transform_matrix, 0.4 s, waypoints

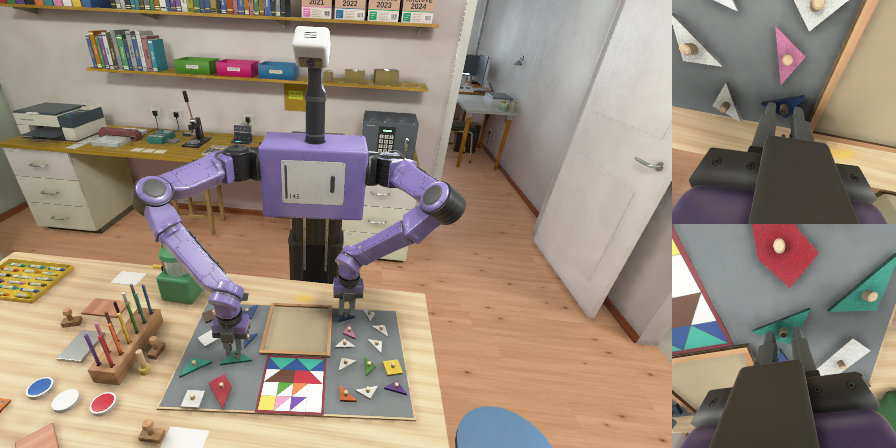R 455 -204 50, 0 0 -100, 0 -100 0, 23. L 271 125 48, 0 -1 -100, 5 -100 1, 23. Base. Camera 1161 67 907, -86 1 -51, -1 100 4
right matrix: 1.000 0.000 -0.001 0.455 0.000 -1.000 0.000 -0.204 -0.001 0.000 -1.000 0.050; gripper: 0.023
left matrix: 0.999 0.049 0.000 0.271 0.049 -0.999 -0.011 0.125 0.000 0.011 -1.000 0.048; gripper: 0.023
base: 0.000 0.000 0.000

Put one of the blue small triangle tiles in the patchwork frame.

right matrix: 1.000 0.000 0.000 0.455 0.000 -1.000 0.000 -0.204 0.000 0.000 -1.000 0.048
left matrix: 0.999 0.049 0.000 0.270 0.049 -0.999 -0.011 0.125 0.000 0.011 -1.000 0.031
